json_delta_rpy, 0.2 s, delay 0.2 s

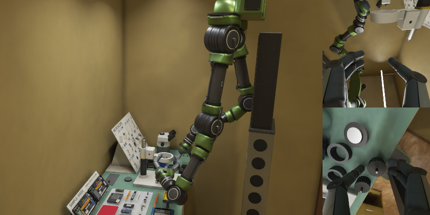R 306 -130 801, 1 1 -100, -76 -65 -1, 53, tips 0 -36 146, 12 34 146, -12 34 146. L 311 213 989, 17 -92 34, 96 23 15, 54, tips 0 37 145, 12 -35 146, -12 -35 146. Base. Camera -105 1579 1591, 31 -92 -23, -95 -32 3

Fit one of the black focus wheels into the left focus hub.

{"right": {"grip": 0.34, "thumb": {"thumb_x": 0.0, "thumb_y": 2.5, "thumb_z": 0.0}, "index": {"index_x": 0.0, "index_y": -2.6, "index_z": 0.0}, "middle": {"middle_x": 0.0, "middle_y": -2.1, "middle_z": 0.0}}}
